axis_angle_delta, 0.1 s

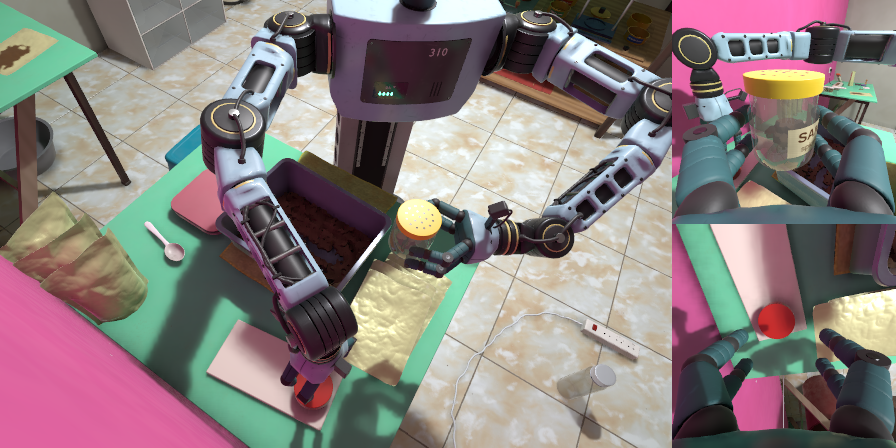R 612 -219 148, -1 0 -100, -71 71 1, 74, tips 18 -45 131, 19 45 131, -19 45 131, -19 -45 131. L 456 -58 288, -7 -100 0, -100 7 0, 56, tips 18 36 131, 19 -37 131, -19 -38 131, -19 37 131. Base. Camera 772 -241 828, -54 10 -84, 10 99 5

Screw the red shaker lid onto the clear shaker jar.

right position: 1.1 -0.7 -5.6; rotation: -0.24 -0.85 -0.46 0.8; gripper: 7.4; index: 0.0 0.0 0.0; middle: 0.0 0.0 0.0; ring: 0.0 0.0 0.0
left position: 0.0 0.0 0.0; gripper: 4.2; thumb: 0.0 -3.0 -0.9; index: 0.0 4.6 -1.9; middle: 0.0 4.7 -1.8; ring: 0.0 -4.6 -1.9
base: 0.0 0.0 0.0
